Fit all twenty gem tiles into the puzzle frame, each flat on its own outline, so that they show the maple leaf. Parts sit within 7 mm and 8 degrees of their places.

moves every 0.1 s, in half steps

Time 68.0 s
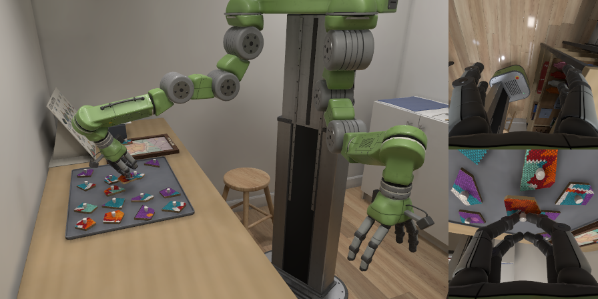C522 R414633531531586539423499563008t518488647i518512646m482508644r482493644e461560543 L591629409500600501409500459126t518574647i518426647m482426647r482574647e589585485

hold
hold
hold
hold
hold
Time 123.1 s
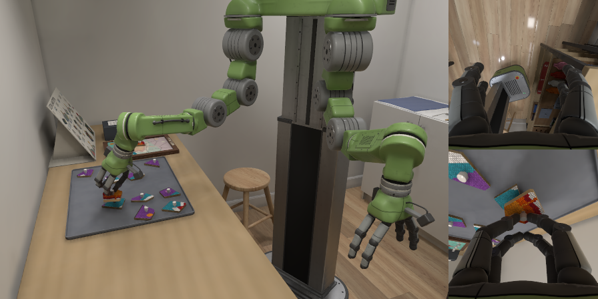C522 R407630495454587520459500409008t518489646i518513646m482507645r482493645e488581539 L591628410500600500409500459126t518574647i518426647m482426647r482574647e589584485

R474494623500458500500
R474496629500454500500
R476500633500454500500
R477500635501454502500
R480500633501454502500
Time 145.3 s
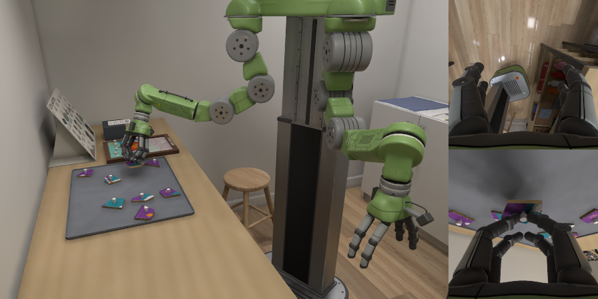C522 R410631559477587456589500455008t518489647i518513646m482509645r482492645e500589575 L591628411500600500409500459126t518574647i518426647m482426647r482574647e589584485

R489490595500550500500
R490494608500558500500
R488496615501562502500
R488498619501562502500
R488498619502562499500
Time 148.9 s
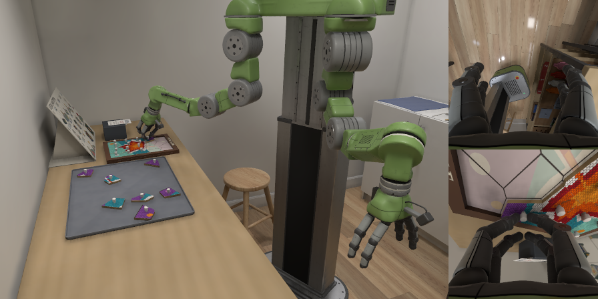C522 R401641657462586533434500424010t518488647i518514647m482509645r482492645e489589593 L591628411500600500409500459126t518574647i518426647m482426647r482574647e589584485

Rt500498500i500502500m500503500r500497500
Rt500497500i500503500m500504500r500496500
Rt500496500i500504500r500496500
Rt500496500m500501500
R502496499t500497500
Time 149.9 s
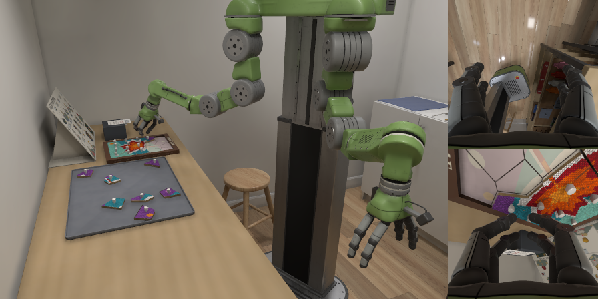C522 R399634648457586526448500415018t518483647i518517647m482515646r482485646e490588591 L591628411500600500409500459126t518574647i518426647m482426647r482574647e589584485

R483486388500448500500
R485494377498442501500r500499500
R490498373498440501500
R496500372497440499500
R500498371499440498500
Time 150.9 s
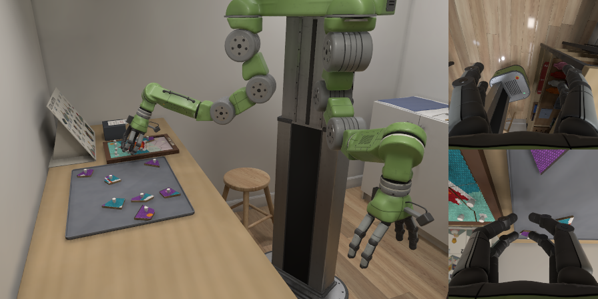C522 R400632581456587477547500412018t518483647i518517647m482517646r482483647e501590577 L591628411500600500409500459126t518574647i518426647m482426647r482574647e589584485

R528498372498444501500
R533500374497446499500
R538500375497446499500
R543500377498446501500
R546500378500446500500
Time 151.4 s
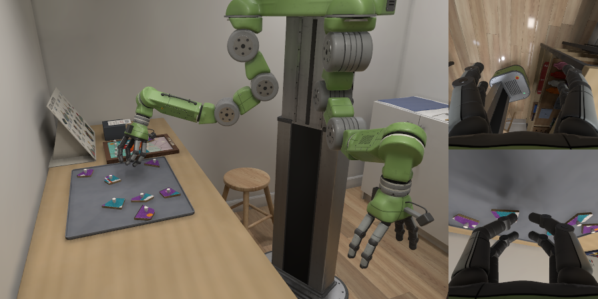C522 R408632551469587460580501440018t518483647i518517647m482517646r482483647e503591573 L591628410500600500409500459126t518574647i518426647m482426647r482574647e589584485

R548500379499446498500
R551500380497448499500
R551502387497450499500
R552504393497454499500
R549508407500460500500
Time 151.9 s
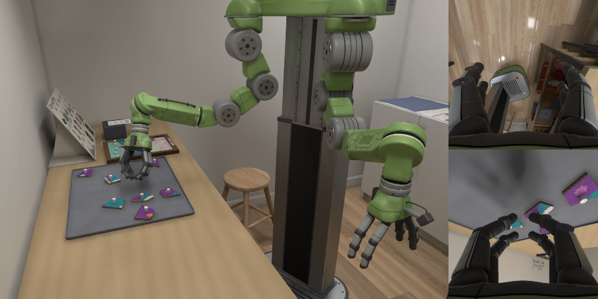C522 R423633518492587451599500484018t518483647i518517647m482517646r482483647e502590569 L591628410500600500409500459126t518574647i518426647m482426647r482574647e589584485

R542510423500466500500
R531514444497474499500
R522516463497482499500
R510510483498490501500
hold
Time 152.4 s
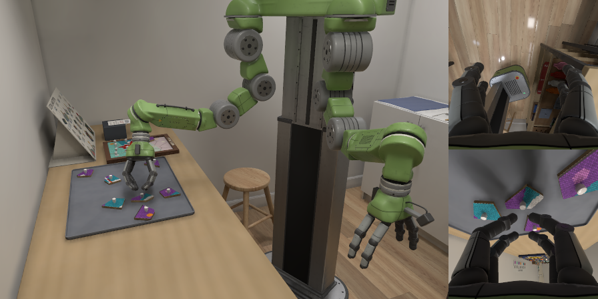C522 R429636507501587450600501502018t518483647i518517647m482517646r482483647e500591566 L591628410500600500409500459126t518574647i518426647m482426647r482574647e589584485

R501500502
hold
R501502502
R501512502
R501524502
R501528502
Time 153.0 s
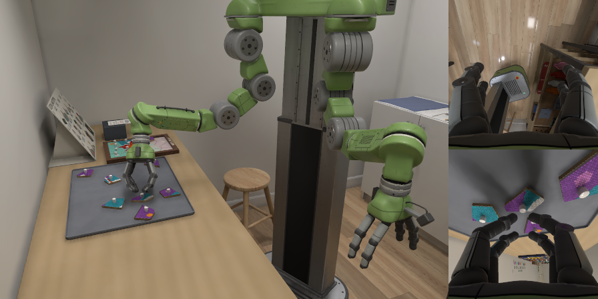C522 R429639507501586450600500502018t518483647i518517647m482517646r482483647e500592566 L591628410500600500409500459126t518574647i518426647m482426647r482574647e589584485

R501524502t500503500i500497500m500498500r500503500
R501514502t500506500i500495500m500495500r500505500
R501508502i500494500
Rt500501500i500498500m500499500r500501500
Rt500504498i500494497m500495498r500505498
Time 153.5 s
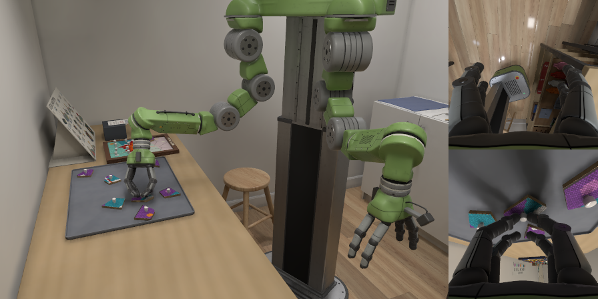C522 R429643507501586450600500502010t518488647i518513647m482513646r482488647e500593566 L591628410500600500409500459126t518574647i518426647m482426647r482574647e589584485

Rt500505498i500493497m500495498r500506498
hold
R500496500i500495499r500502500
R503490501t500504499
R503480501i500494498
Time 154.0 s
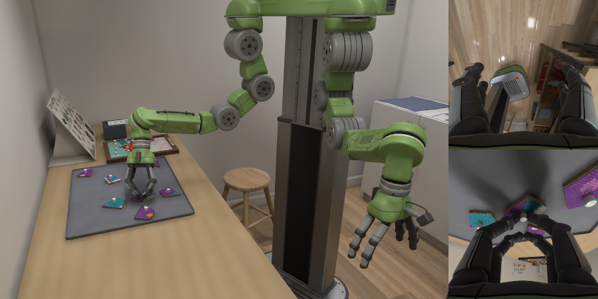C522 R429643507501587450600500502008t518489647i518513647m482508645r482493645e501593566 L591628410500600500409500459126t518574647i518426647m482426647r482574647e589584485

R501470502
R501464502
R501462502
R501476502
hold
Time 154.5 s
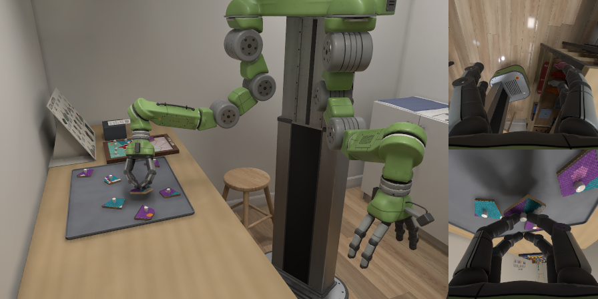C522 R429635507500587450600501502008t518489647i518513647m482508645r482492645e500590566 L591628410500600500409500459126t518574647i518426647m482426647r482574647e589584485

hold
R492488516499510498500
R481478533499518498500
R470478555500526500500t500503498i500495498m500501500
R462484571501532502500
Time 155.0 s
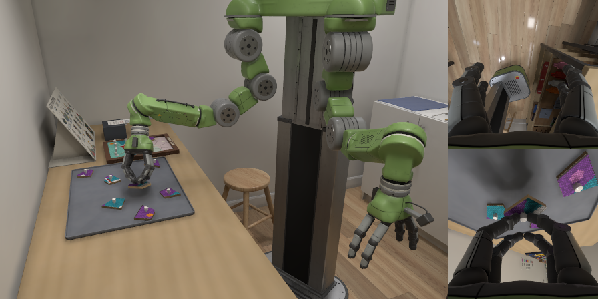C522 R425631513495586450600500490008t518488647i518513647m482508645r482492645e501590567 L591628410500600500409500459126t518574647i518426647m482426647r482574647e589584485

R456490589500538500500
R450492600500544500500
R449496609502548499500t500504499m500499500
R451498613502550499500
R456498615501552502500i500495498
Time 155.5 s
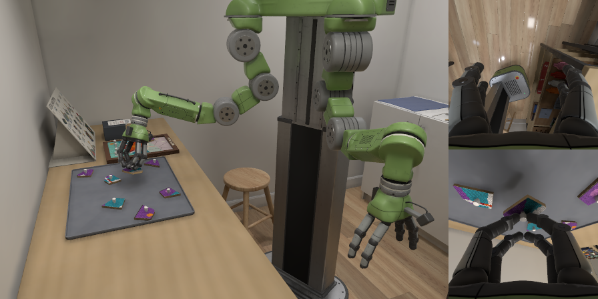C522 R413630536479587455590499457008t518488647i518512647m482509645r482492645e502590572 L591628411500600500409500459126t518574647i518426647m482426647r482574647e589584485

R458500616501552502500
R464500618502554499500t500505498i500494498m500499500r500501499
R466500617502554499500i500493498r500502499
R471500620503554501500
R476500622503556501500i500493497m500499499
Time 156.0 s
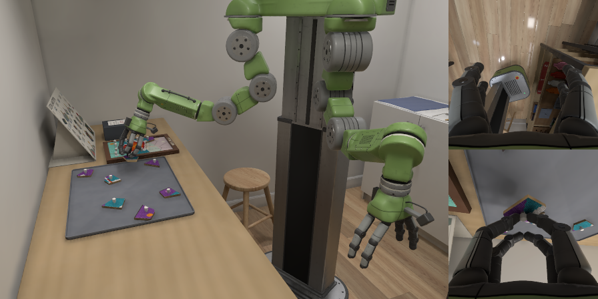C522 R402630567461587469560499420008t518489647i518513647m482508645r482493645e502590575 L591628411500600500409500459126t518574647i518426647m482426647r482574647e589584485

R482498622503558501500
R487498622502558499500
R493498621502558499500
R497498622503558501500
R505500623503560501500
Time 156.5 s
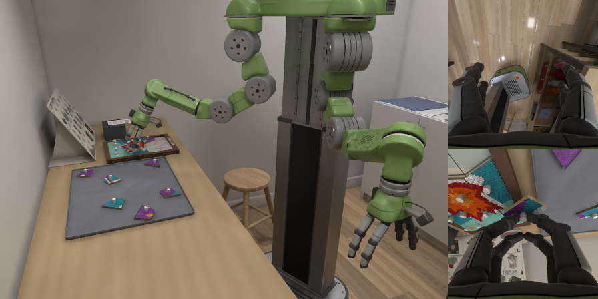C522 R398630602451587496508500400008t518489647i518512646m482508644r482493645e500590579 L591628411500600500409500459126t518574647i518426647m482426647r482574647e589584485

R511500623502560499500
R516500621500560500500
R522502618502560499500
R528504612502558499500
R530508600503554501500
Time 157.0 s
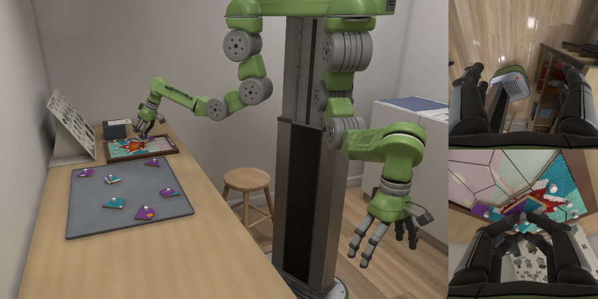C522 R402630631455587519461500408008t518489647i518512646m482508644r482493645e497589584 L591628411500600500409500459126t518574647i518426647m482426647r482574647e589584485

R527514584503546501500
R524522566502536499500
R516526539502522499500
R508530514500512500500
R503518501t500504498i500494498r500500499
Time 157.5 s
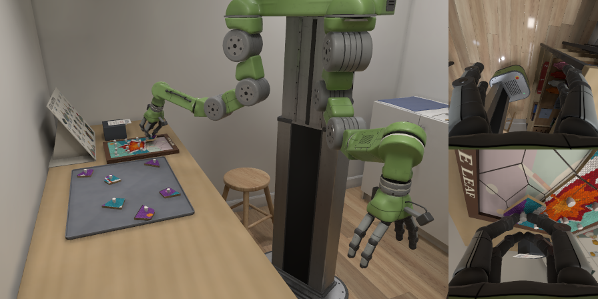C522 R408636649463587533434500425008t518489647i518512646m482508644r482493645e495590587 L591628411500600500409500459126t518574647i518426647m482426647r482574647e589584485

R502508499i500495498m500500501r500499500
hold
hold
R500500500
R500504500499498503500
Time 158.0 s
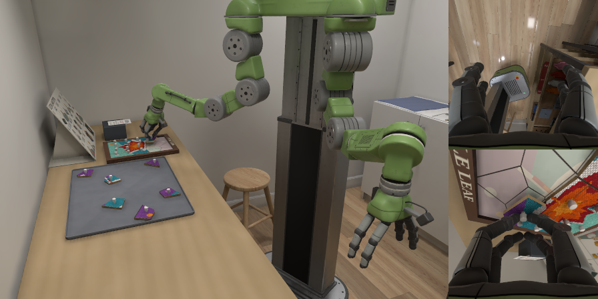C522 R408638649463587533433500426008t518489646i518513646m482508645r482492645e495590587 L591628411500600500409500459126t518574647i518426647m482426647r482574647e589584485

R502506499
R503508501
R503508501
R502510499
R499510498
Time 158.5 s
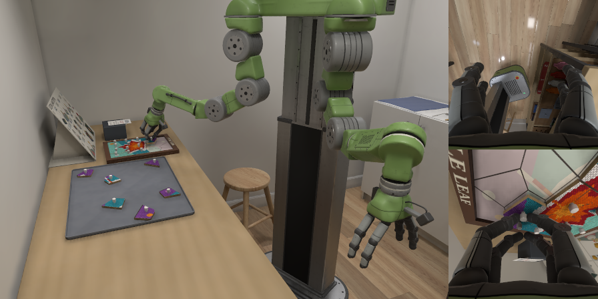C522 R408640649462587532434499425008t518489646i518513646m482508645r482492645e496591587 L591628411500600500409500459126t518574647i518426647m482426647r482574647e589584485

R497506499
R497502499
Rt500502499i500496498
R500500500t500501500i500499500
Rt500499500i500501500m500501500
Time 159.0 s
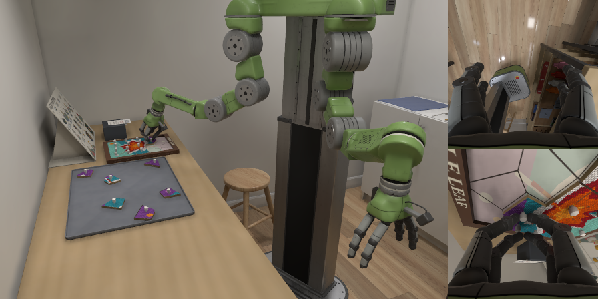C522 R407641648462587532434499425009t518488646i518513646m482508645r482492645e496591587 L591628411500600500409500459126t518574647i518426647m482426647r482574647e589584485

Rt500499500i500502500m500502500r500498500
Rt500498500i500502500m500503500r500497500
Rt500498500i500503500m500503500r500496500
Rt500497500m500503500
Rm500505501r500495501
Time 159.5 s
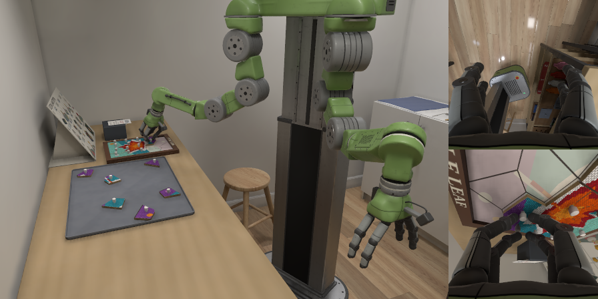C522 R407641648462587532434499425014t518485647i518516647m482511645r482489645e495591587 L591628411500600500409500459126t518574647i518426647m482426647r482574647e589584485

R503496501m500505501r500495502
R503482501t500499500
R500466496500498500500r500497501
R496462474500486500500
R491468445499474498500
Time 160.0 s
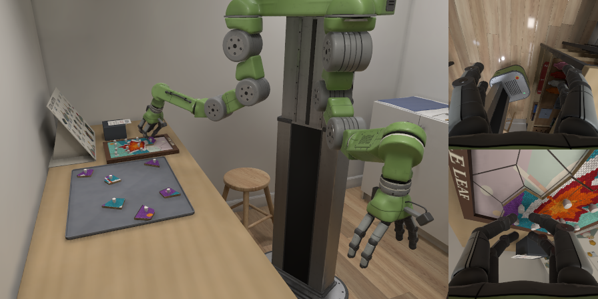C522 R406636646461587531437499422018t518483647i518517647m482516646r482484646e496590586 L591628411500600500409500459126t518574647i518426647m482426647r482574647e589584485

R485478420500464500500
R482486402500458500500
R479494390500452500500
R478494386500450500500
R479498383498450501500
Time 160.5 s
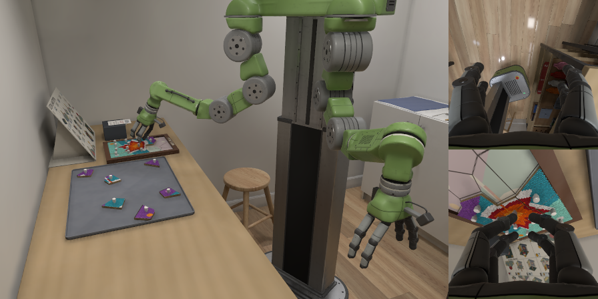C522 R402633623453587517466500406018t518483647i518517647m482516646r482483647e500590580 L591628411500600500409500459126t518574647i518426647m482426647r482574647e589584485

R479500383498450501500
R479500383498448501500
R478500382500448500500
R480500381500448500500
R481500383498450501500
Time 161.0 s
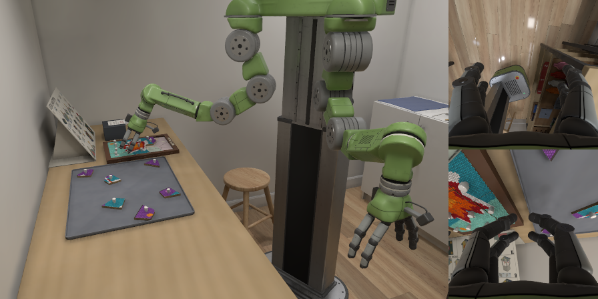C522 R395633588451587493515501401018t518483647i518517647m482516646r482483647e500591576 L591628411500600500409500459126t518574647i518426647m482426647r482574647e589584485

R481498383498450501500
R479498383498450501500
R481502389497450499500
R482504397497454499500
R486506411498460501500
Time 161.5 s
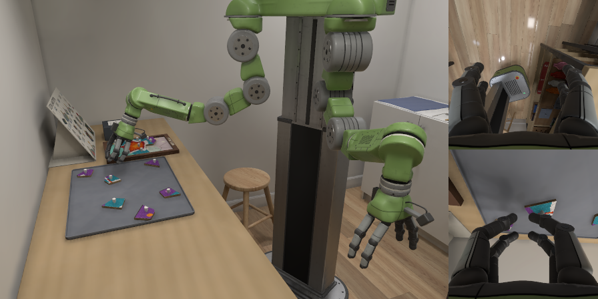C522 R391633561458587474553500415018t518483647i518517647m482516646r482483647e492589573 L591628410500600500409500459126t518574647i518426647m482426647r482574647e589584485

R490510427498468501500
R493512447498476501500
R495514465500482500500
R498510484500490500500
R500504496
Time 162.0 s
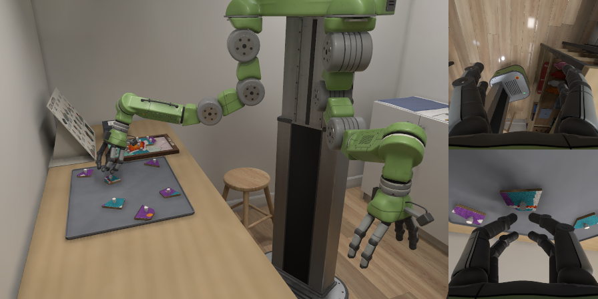C522 R388636545466587465572500430018t518483647i518517647m482516646r482483647e487589571 L591628411500600500409500459126t518574647i518426647m482426647r482574647e589584485

hold
hold
R501512502
R501524502
R503528501
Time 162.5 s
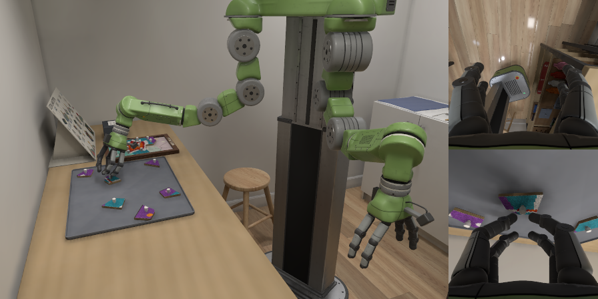C522 R388640545466587464572500430018t518483647i518517647m482516646r482483647e487590571 L591628411500600500409500459126t518574647i518426647m482426647r482574647e589584485

R503522501t500503500i500497500m500498500r500503500
R503516501t500505500i500495500m500496500r500505500
R501508502t500505500i500495500
Rt500501500i500498500m500499500r500501500
Rt500504499i500494498m500496499r500505498
Rt500504498i500493497m500494498r500506498
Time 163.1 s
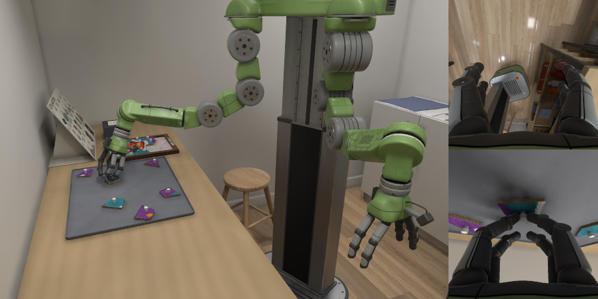C522 R388643545466587464572500430010t518487647i518513647m482513646r482488646e487591571 L591628411500600500409500459126t518574647i518426647m482426647r482574647e589584485

Rt500505498i500493497r500506498
R503494501t500505498r500504499
R503490501
R503480501
R501472502
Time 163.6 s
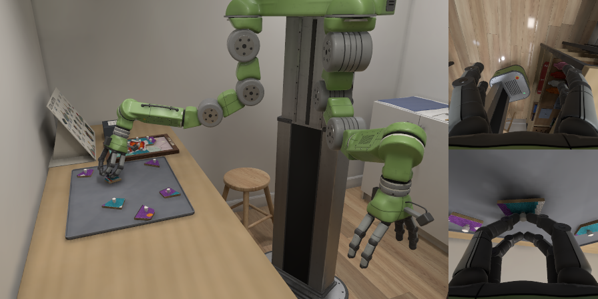C522 R388641545466587464572500430008t518488646i518512646m482508645r482493645e487590571 L591628411500600500409500459126t518574647i518426647m482426647r482574647e589584485

R501464502
R500462500
R502474499
R503488501500498500500
hold
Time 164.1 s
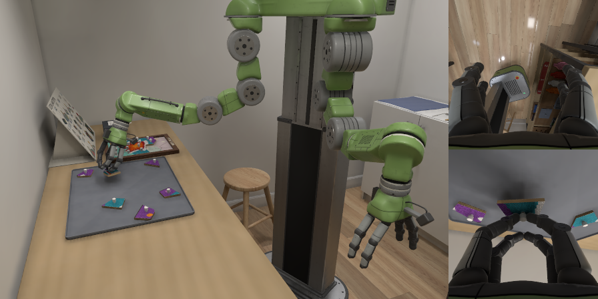C522 R389635545466587464572500430008t518488646i518512646m482508645r482493645e487588571 L591628411500600500409500459126t518574647i518426647m482426647r482574647e589584485

hold
R502490514500512500500
R504480531500526500500
R509478550500538500500
R512484566500546500500
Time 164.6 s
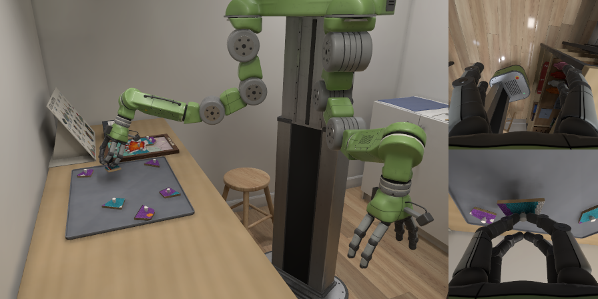C522 R389631551461587470560500420008t518488646i518512646m482508645r482493645e490588572 L590628411500600500409500459126t518574647i518426647m482426647r482574647e589584485

R516490582500554500500
R519494594500562500500
R520496598500566500500
R522498601502566499500
R522498603502568499500
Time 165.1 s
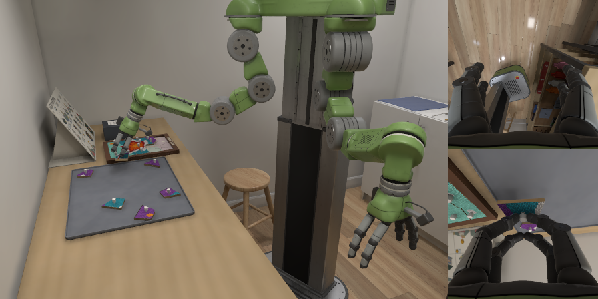C522 R393630575451587495510499400008t518488646i518512646m482508645r482493645e500590574 L591628411500600500409500459126t518574647i518426647m482426647r482574647e589584485

R524498602503568501500
R528500601502568499500
R530500600502568499500
R530498602502568499500
R532500601502568499500
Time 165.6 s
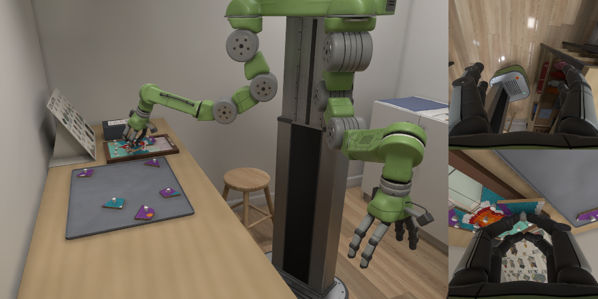C522 R400630602457587524451500413008t518488646i518512646m482508645r482493645e502589575 L591628411500600500409500459126t518574647i518426647m482426647r482574647e589584485

R534502601502568499500
R536502600500568500500
R538506595500564500500
R535510587502560499500
R531516572501552497500
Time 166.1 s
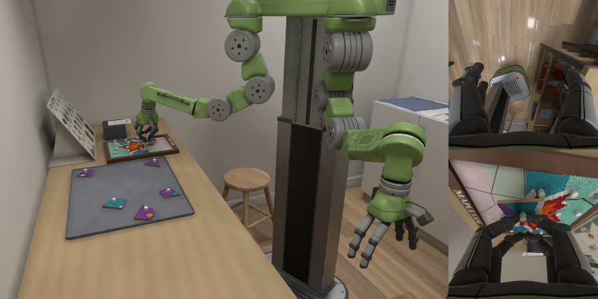C522 R409631626475587543413500450008t518488646i518512646m482508645r482493645e497587579 L591628411500600500409500459126t518574647i518426647m482426647r482574647e589584485

R524520555499542498500
R515524533500528500500
R508528514500514500500
R504518505
hold
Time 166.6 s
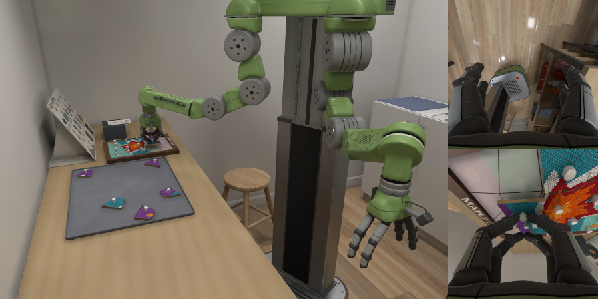C522 R413638636489587547403501476008t518488646i518512646m482508645r482493645e493587581 L590628411500600500409500459126t518574647i518426647m482426647r482574647e589584485

hold
hold
hold
R500502500
R500504500
R500506500
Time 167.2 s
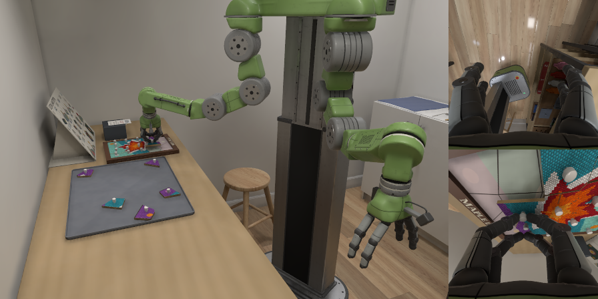C522 R413638636489587547403501476008t518488646i518512646m482508645r482493645e493587581 L591628411500600500409500459126t518574647i518426647m482426647r482574647e589584485

R502508499
R502510499
R503510501
R499508503
R497506503
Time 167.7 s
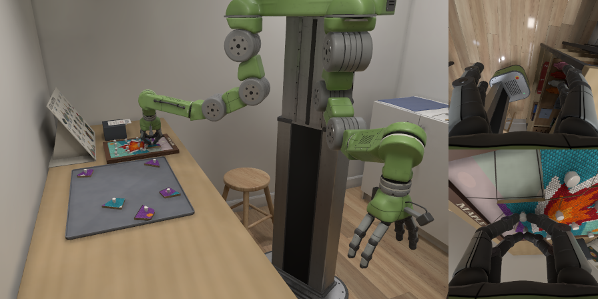C522 R413641636489587547403501476008t518488646i518512646m482508645r482493645e493588581 L591628411500600500409500459126t518574647i518426647m482426647r482574647e589584485

hold
R501500502t500504499i500495499
R501500502t500501500i500498500r500501500
Rt500499500i500501500m500501500r500499500
R503500501t500499500m500502500r500498500
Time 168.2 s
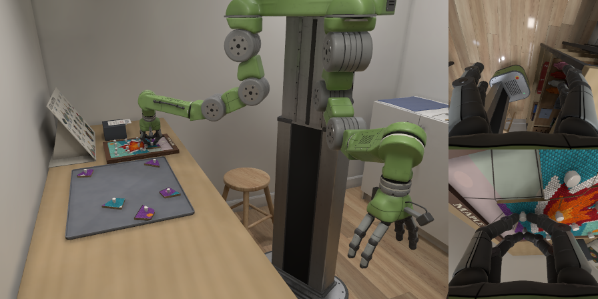C522 R413641636489587547403501476010t518487647i518513647m482508645r482493645e492588581 L591628411500600500409500459126t518574647i518426647m482426647r482574647e589584485

Rt500498499i500502499m500503500r500497500
Rt500498499i500503499m500503500r500497500
Rt500497500i500503500m500503500r500497500
R500496500m500504501r500495501
R500480500m500504501r500494501
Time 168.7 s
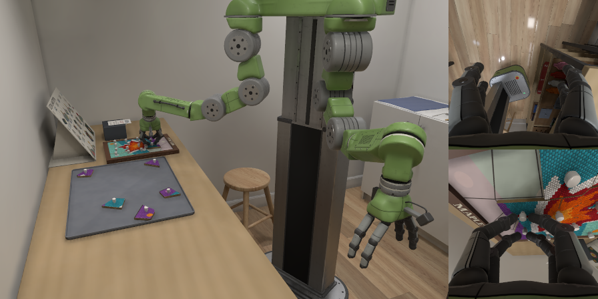C522 R413641636489587547403501476016t518484646i518516646m482513645r482488645e492588581 L591628411500600500409500459126t518574647i518426647m482426647r482574647e589584485

R500464494500496500500t500499500m500504501r500495501
R491460471501482502500m500503501
R480468441500468500500r500498501
R471478412500456500500
R466486395500448500500
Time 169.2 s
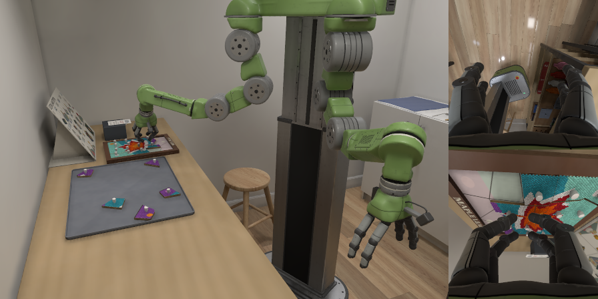C522 R407633622477587544412501452017t518483646i518516646m482516646r482483646e496587578 L591628411500600500409500459126t518574647i518426647m482426647r482574647e589584485

R467494386500442500500
R467496382500440500500
R470498378498438501500
R474500377498438501500
R478500377498438501500
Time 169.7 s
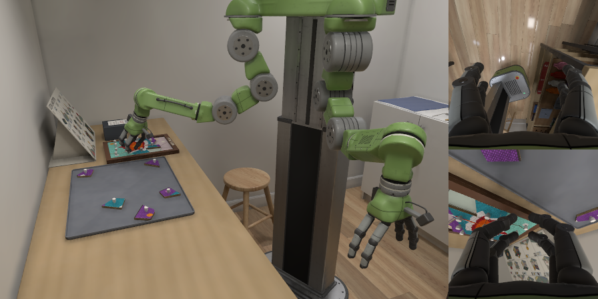C522 R399632590458587526450501414017t518483646i518516646m482516646r482483647e501589573 L591628411500600500409500459126t518574647i518426647m482426647r482574647e589584485

R485502377498436501500
R488500375498436501500
R493500376498436501500
R495498375498436501500
R499498375498436501500
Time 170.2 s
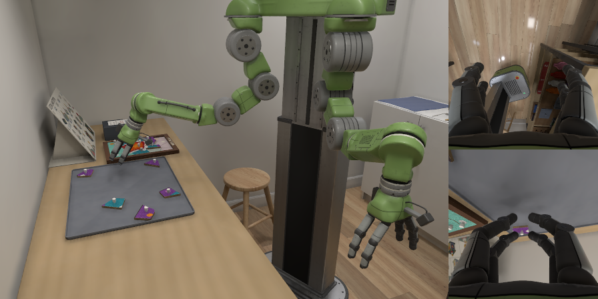C522 R396632556450587499505501400017t518483646i518516646m482516646r482483647e502590570 L591628410500600500409500459126t518574647i518426647m482426647r482574647e589584485

R505498375498436501500
R510500375497434499500
R514500376497434499500
R517500377497436499500
R523502381498438501500
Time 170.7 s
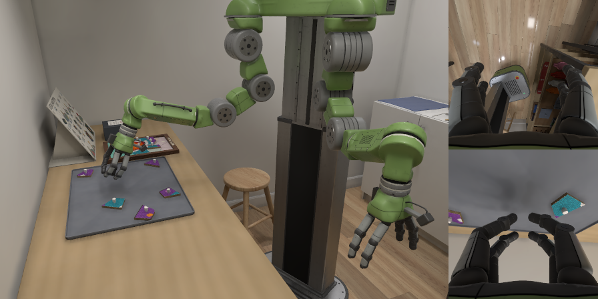C522 R399632522460587471559501419017t518483646i518516646m482516646r482483647e498589566 L591628410500600500409500459126t518574647i518426647m482426647r482574647e589584485

R524504389498440501500
R524506404497448499500
R522508422497456499500
R519514445497466499500
R514516464500476500500
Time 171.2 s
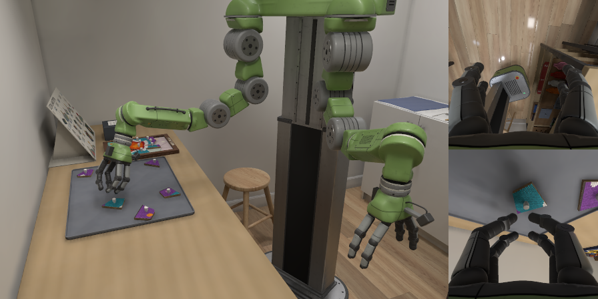C522 R405635500474587457586500448017t518483646i518516646m482516646r482483647e491588560 L591628410500600500409500459126t518574647i518426647m482426647r482574647e589584485

R508510482500486500500
R502502495
R501500502
hold
R501502502
